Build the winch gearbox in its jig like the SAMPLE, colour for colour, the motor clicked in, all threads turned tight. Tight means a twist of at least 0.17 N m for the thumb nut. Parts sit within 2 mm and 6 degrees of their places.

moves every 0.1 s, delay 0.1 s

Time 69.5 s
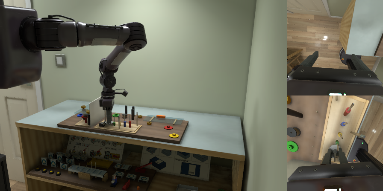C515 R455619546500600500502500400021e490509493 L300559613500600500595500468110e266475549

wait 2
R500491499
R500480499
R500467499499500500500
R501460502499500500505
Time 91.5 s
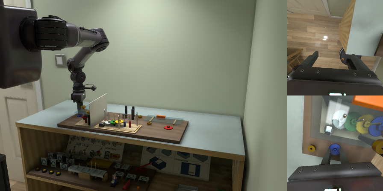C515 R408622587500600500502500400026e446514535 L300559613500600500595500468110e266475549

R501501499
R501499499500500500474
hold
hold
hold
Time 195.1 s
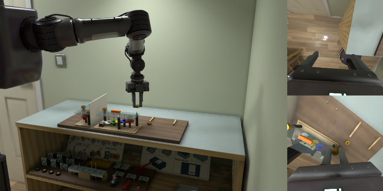C515 R492599546499600499593501537024e494499479 L300559613500600500595500468110e266475549

R499502490500481500500
R499503493500487500500
R499504495500491500500
hold
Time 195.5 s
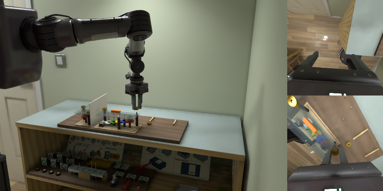C515 R491600542500600499577501564024e495499475 L300559613500600500595500468110e266475549

hold
hold
hold
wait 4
R499503499
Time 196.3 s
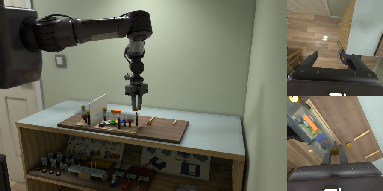C515 R491601542500600499576501565024e495500475 L301559613500600500595500468110e266476549

R499506500501500500500
R499507500
R500506499
R500504499e500504503
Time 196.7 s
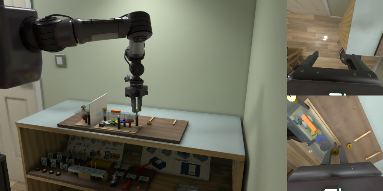C515 R491604542500600500576500565024e495500476 L300559613500600500595500468110e266476549

R499502499e500506503
Re500504502
hold
hold
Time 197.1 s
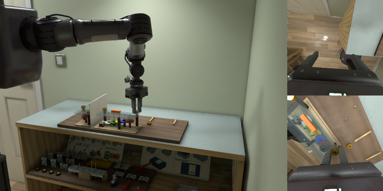C515 R491604542500600500576500565024e495502475 L301559613500600500595500468110e266475549

hold
R499500499500522500507
R499500499500545500500
R499500499500553500500
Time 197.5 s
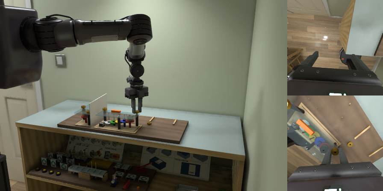C515 R491604542500600500593500537024e495503475 L301559613500600500595500468110e266475549

R499500499499554500500
R499500499500554500500e499502504
R499500499500554500500
R499500499500554500500
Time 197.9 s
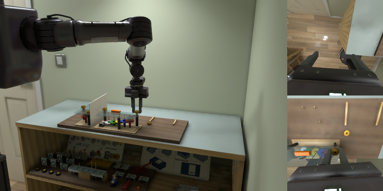C515 R491604542500600500594500466024e495504475 L301559613500600500595500468110e266475549

R499500499500554500500
R499500499500554500500
R499500499500554500500
R499500499500553500500e500501503
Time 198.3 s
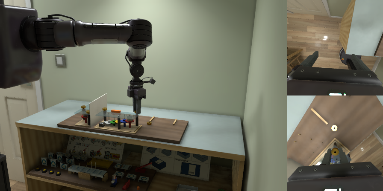C515 R491604542500600500539500408024e495507474 L301559613500600500595500468110e266475549

R499500499500553500500
R499500499500554500500
R499500499500554500500
R499500499500554500500
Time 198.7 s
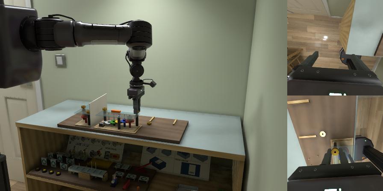C515 R491605542500600500459500409024e495508473 L301559613500600500595500468110e266475549

R499500499500554500500
R499500499500553500500e500501505
R499500499500553500500
R499500499500554500500
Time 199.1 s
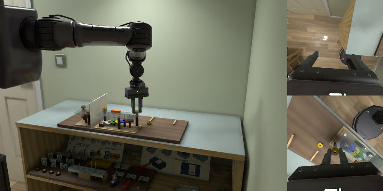C515 R491605542500600500405500468024e495509473 L300559613500600500595500468110e266475549

R499500499500554500500
R499500499500554500500
R499500499500554500500e500500504
R499500499500554500500
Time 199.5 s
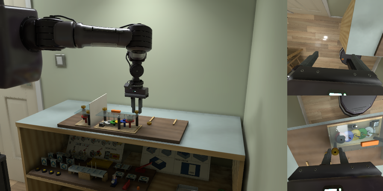C515 R491605542500600500412500548024e495511473 L301559613500600500595500468110e266475549

R499500499500550500510
R499500499500531500508
R499500499500512500500
hold
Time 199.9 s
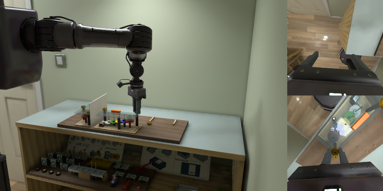C515 R491605542500600500454500589034e495512473 L301559613500600500595500468110e266476549

hold
hold
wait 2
R500499499501477500500
R500499499501454500500
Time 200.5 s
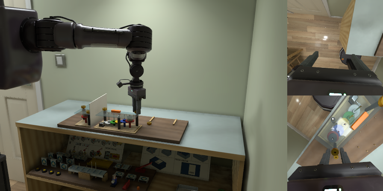C515 R491605542500600500454500589032e495512473 L300559613500600500595500468110e266476549

R500499499500447500500
R500499499500447500500e500496507
R500499499500446500500
R499499500500446500500
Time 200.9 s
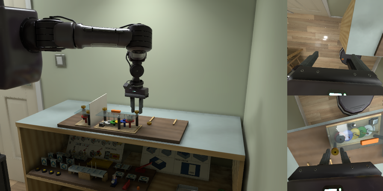C515 R491605542500600500406500534032e495511473 L301559613500600500595500468110e266476549

R499499499500447500500
R500499499501447500500
R500499499501446500500e500495504
R499500498500446500500
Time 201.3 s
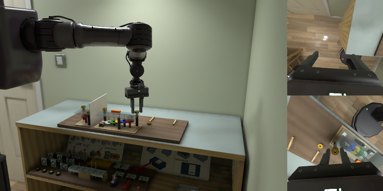C515 R491605542499600500416500445032e495509473 L300559613500600500595500468110e266476549

R499499499500446499500
R500499499500446499500
R500499500500446500500
R500500499500447500500e500495505
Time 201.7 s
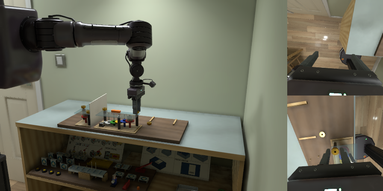C515 R491604542500600500474500404032e495508474 L301559613500600500595500468110e266475549

R500499499501447500500
R499499499501446500500
R499499499500446500500
R500499499500447500500e499493506
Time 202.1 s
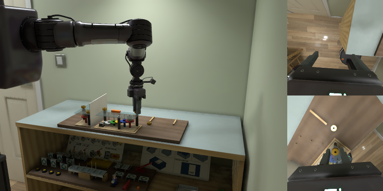C515 R491605542500600500553500415032e495506474 L300559613500600500595500468110e266475549

R500499499500447500500
R500499499500446500500
R500500499500446500500
R500499499501446500500
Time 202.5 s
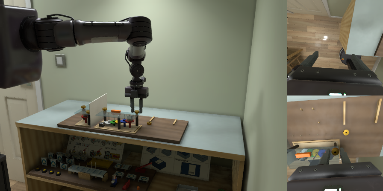C515 R491604542500600500600500491032e495504475 L300559613500600500595500468110e266475549

R499499499501447500500
R499499499500447500500e499494506
R500499499500446500500
R500499500500446500500
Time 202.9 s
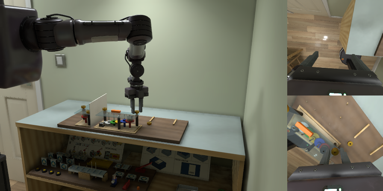C515 R491604542500600500581500558032e495503475 L301559613500600500595500468110e266475549

R500500499500446500500
R500499498500450500500e499493504
R500499498500469500500
hold
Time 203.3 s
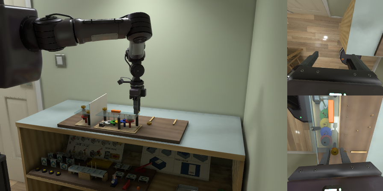C515 R491604542500600500509500600032e495500476 L300559613500600500595500468110e266475549

hold
R499499499500500500488
hold
hold
hold
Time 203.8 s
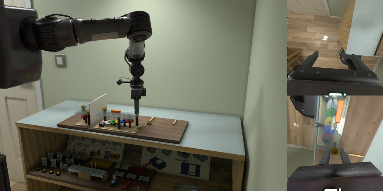C515 R491604542500600500505500600026e494500477 L301559613500600500595500468110e266475549

hold
hold
R500500499500504500500
R500500499500523500500
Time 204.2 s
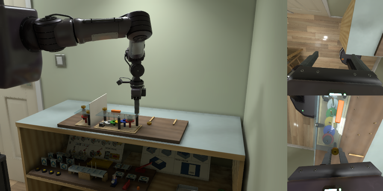C515 R491604542500600500506500600023e494500477 L301559613500600500595500468110e266475549

R500500499500543500500
R500500499500552500500
R500500499500554500500
R500500499500554500500e500502501
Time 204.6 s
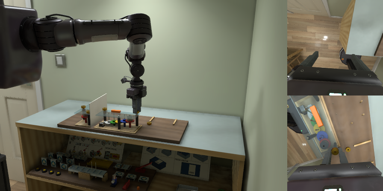C515 R491604542500600500572501570023e495503476 L300559613500600500595500468110e266475549

R500500499500553500500
R500500499500553500500
R500500499500554500500
R500500499500554499500
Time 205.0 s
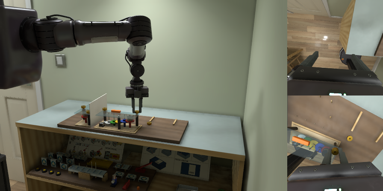C515 R491604542499600500600501506023e495504475 L300559613500600500595500468110e266476549

R500500499500554499500e500503502
R500500499500553500500
R500500499500553500500
R500500499500554500500
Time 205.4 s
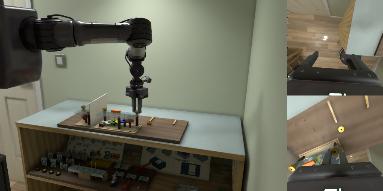C515 R491604542500600500572500431023e495506474 L300559613500600500595500468110e266475549

R500500499500554500500e501501503
R500500499500554500500
R500500499500554500500
R500500499500553500500
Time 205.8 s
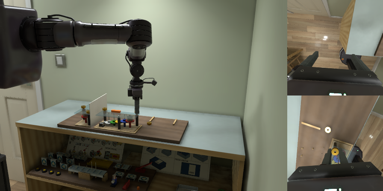C515 R491604542500600500498500400023e495507474 L300559613500600500595500468110e266475549

R500500499500553500500
R500500499500554500500
R500500499500554500500e500501504
R500500499500553500500
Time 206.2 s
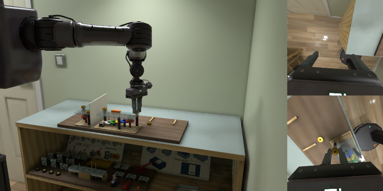C515 R491604542500600500419500441023e495509473 L300559613500600500595500468110e266475549

R500500499500553500500
R500500499500554500500
R500500499500554500500
R500500499500553500500e500500504
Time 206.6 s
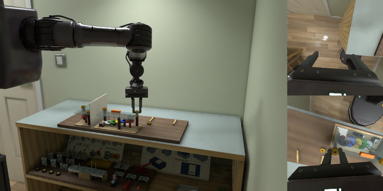C515 R491604542500600500400500509023e495510473 L300559613500600500595500468110e266475549

R500500499500554500500
R500500499500554500500
R500500499500550500509
R500500499500531500500
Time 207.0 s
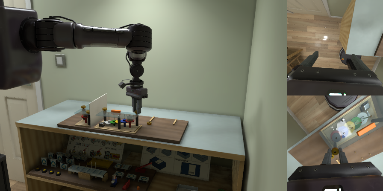C515 R491604542500600500445500584023e495512473 L300559613500600500595500468110e266476549

R500500499500512500500
hold
hold
hold
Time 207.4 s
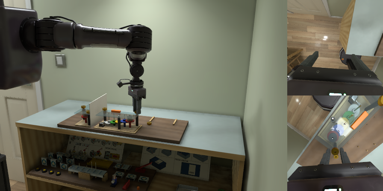C515 R491605542500600500455500589032e495512473 L300559613500600500595500468110e266476549

hold
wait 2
R499499499501477500500
R499499499501455500500
R500499499500447500500e500495505
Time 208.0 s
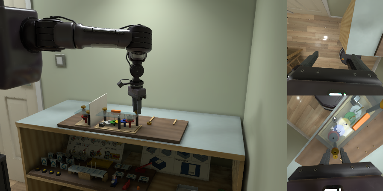C515 R491605542500600500442500582032e495512472 L300559613500600500595500468110e266476549

R500500499500446500500
R499499500501446500500
R499499499500447500500
R500499498500447500500
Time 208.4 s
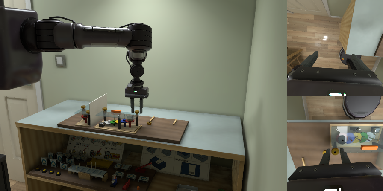C515 R491605543500600501400500504032e495510473 L300559613500600500595500468110e266476549

R499500499500446500500e499495506
R499500499501446499500
R500499499501446499500
R500500498500446500500
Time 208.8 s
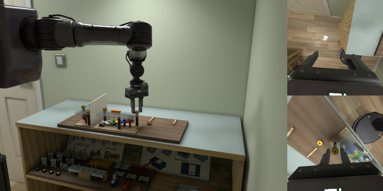C515 R491605543500600501422500437032e495509473 L301559613500600500595500468110e266475549

R499499499500446500500
R499499500500447499500e499495505
R499499500501447499500
R499499499500446500500
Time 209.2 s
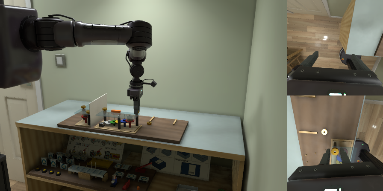C515 R491605542500600500493500400032e495508474 L301559613500600500595500468110e266475549

R500499498500446500500
R500499499501447500500e499495504 Le504499503
R500500499501447500500
R500499499500446500500
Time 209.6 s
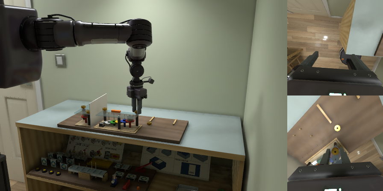C515 R491605542500600501576501435032e495505474 L300559613500600500595500468110e266475549

R499499498500446500500
R499499499501446500500
R500499499501447499500e499494504
R500499499500447499500
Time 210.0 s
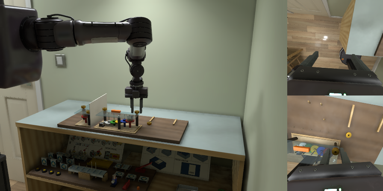C515 R491605542499600500600501501032e495505474 L300559613500600500595500468110e266475549

R499499499500446500500
R499500499500446500500
R500500499500447500500e499494506
R500499499500446500500
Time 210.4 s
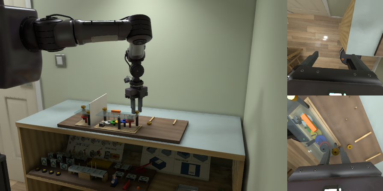C515 R491605542500600500567500574032e495503475 L300559613500600500595500468110e266475549

R499499499500450500500
R499499498500469500500
hold
hold
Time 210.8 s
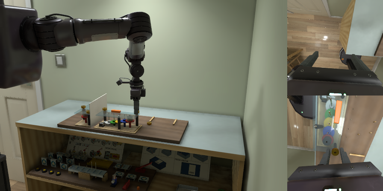C515 R491605542500600500506500600032e495501476 L300559613500600500595500468110e266475549

R499500499500500500489
hold
hold
R500499499
hold
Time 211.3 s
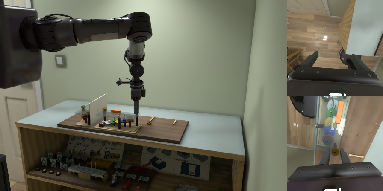C515 R491605542500600500505500600032e495501476 L301559613500600500595500468110e266475549

hold
R500499499501504500500
R500499499500523500500
R500499499500543500500e500502502
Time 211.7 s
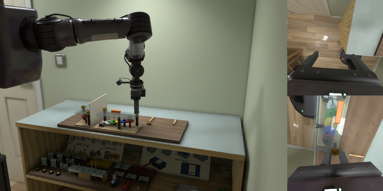C515 R491605542500600500507500600024e495501476 L300559613500600500595500468110e266475549

R500500499500552500500
R500500499500553500500
R500500498500553500500
R499500498500554500500
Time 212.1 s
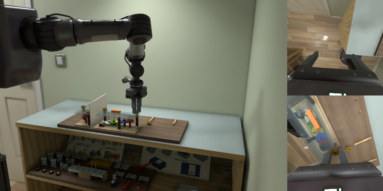C515 R491605543500600500578500562024e495503475 L300559613500600500595500468110e266475549

R499500498500554500500e499502503
R499500498500554501500
R499500498500553501500
R498500498500553501500
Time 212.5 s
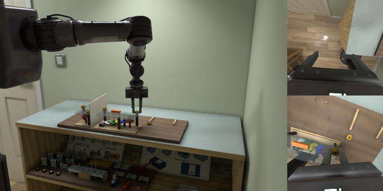C515 R491605543500600501600500495024e495504475 L301559613500600500595500468110e266475549

R498500498499553500500
R498500499499554500500e499502505
R498499500500554501500
R498499500500553501500
